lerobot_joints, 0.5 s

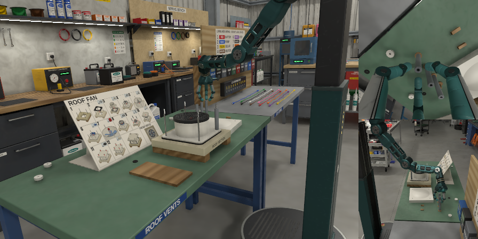R joints 11 34 55 -34 -66 -120, 587 -153 916, 0 0 -100, -46 89 -1, 34, tips 0 -25 153, 22 13 153, -22 13 152. Torso joints 813. Base. Camera -268 1293 1233, 58 -77 -26, -81 -58 -6
{"j1.pos": 10.7, "j2.pos": 34.3, "j3.pos": 55.0, "j4.pos": -34.0, "j5.pos": -65.9, "j6.pos": -120.0, "grip.pos": 23, "thumb_x.pos": 0.0, "thumb_y.pos": -25.3, "thumb_z.pos": 152.9, "index_x.pos": 22.0, "index_y.pos": 12.7, "index_z.pos": 152.6, "middle_x.pos": -22.1, "middle_y.pos": 12.7, "middle_z.pos": 152.5, "t1.pos": 813.5, "forward.pos": 0.0, "left.pos": 0.0, "turn_left.pos": 0.0}

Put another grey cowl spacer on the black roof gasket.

{"j1.pos": 10.6, "j2.pos": 35.4, "j3.pos": 47.4, "j4.pos": -35.9, "j5.pos": -60.7, "j6.pos": -115.9, "grip.pos": 23, "thumb_x.pos": 0.0, "thumb_y.pos": -25.3, "thumb_z.pos": 152.8, "index_x.pos": 22.1, "index_y.pos": 12.6, "index_z.pos": 152.5, "middle_x.pos": -22.2, "middle_y.pos": 12.7, "middle_z.pos": 152.4, "t1.pos": 813.5, "forward.pos": 0.0, "left.pos": 0.0, "turn_left.pos": 0.0}
